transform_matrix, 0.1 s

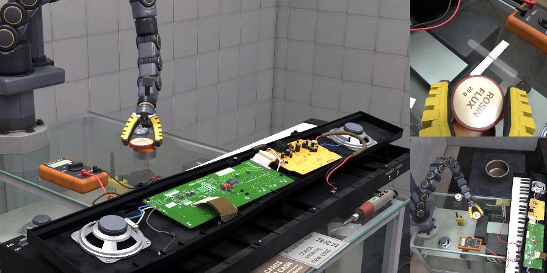R 318 125 53, 48 -66 -57, -80 -59 1, 55. Camera 1389 -969 557, -60 74 -31, 78 63 2
matrix: 0.347 -0.804 0.483 0.318 -0.458 -0.595 -0.661 0.125 0.818 0.008 -0.574 0.053; gripper: 0.055

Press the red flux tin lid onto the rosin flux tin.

matrix: 0.347 -0.804 0.483 0.317 -0.459 -0.595 -0.660 0.129 0.818 0.007 -0.575 0.053; gripper: 0.048
